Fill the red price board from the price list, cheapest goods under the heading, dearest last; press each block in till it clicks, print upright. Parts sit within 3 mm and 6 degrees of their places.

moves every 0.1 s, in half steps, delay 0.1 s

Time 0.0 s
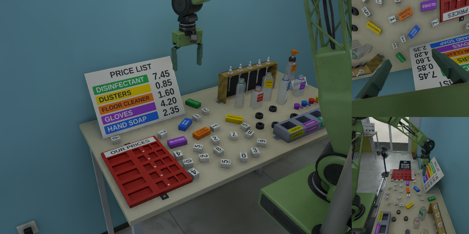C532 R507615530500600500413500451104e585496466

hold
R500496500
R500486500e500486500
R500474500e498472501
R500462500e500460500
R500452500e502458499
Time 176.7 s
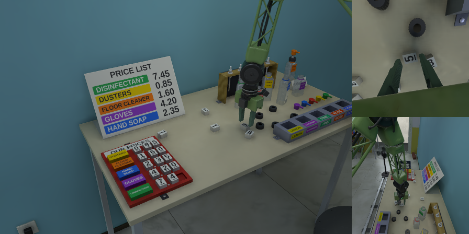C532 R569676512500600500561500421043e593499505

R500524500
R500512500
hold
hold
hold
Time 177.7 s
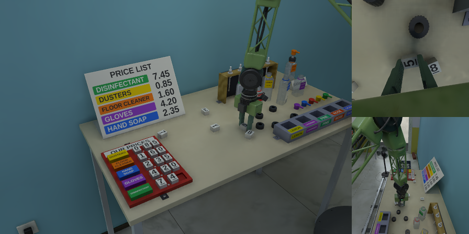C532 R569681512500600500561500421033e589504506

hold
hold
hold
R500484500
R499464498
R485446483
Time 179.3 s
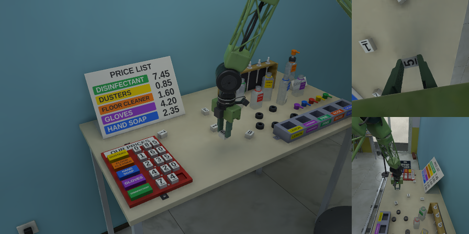C532 R539668480500600500556500417032e587500477

R426500421500506500500
R426500421
R428500420499504503500
R428502420498504501500
R426502421498506501500
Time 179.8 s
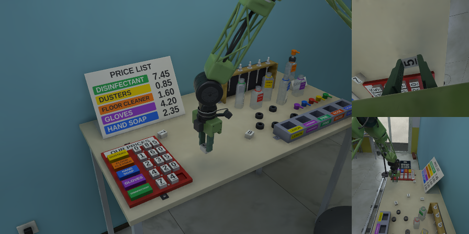C532 R519668458500600500552500415032e581507461

R427502423
R433508426501504502500
R445516440
R459526456
R477528478498500501500
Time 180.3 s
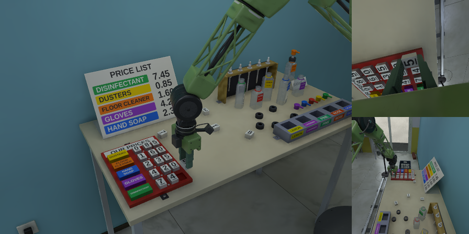C532 R502670439500600501549500413032e574517449

R494526492
R500514500
hold
hold
R500504500
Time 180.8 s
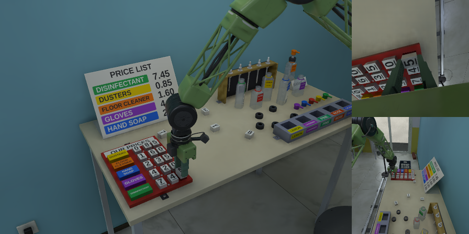C532 R499675436500600500549500413032e570522447

R500510500
R500514500
R500518500
R500522500
R500524500
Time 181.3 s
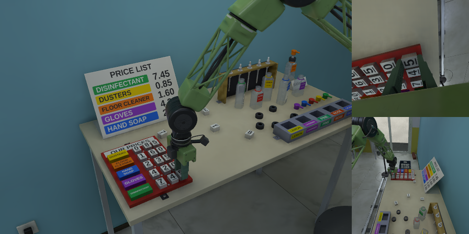C532 R499678436500600500549500413032e569523447

R500524500
R500528500
hold
R500524500
R500512500
R500500500
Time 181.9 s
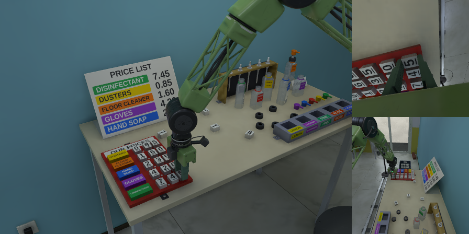C532 R499679436500600500549500413032e568524447

R500496500
hold
hold
R500496500500500500510
hold
hold
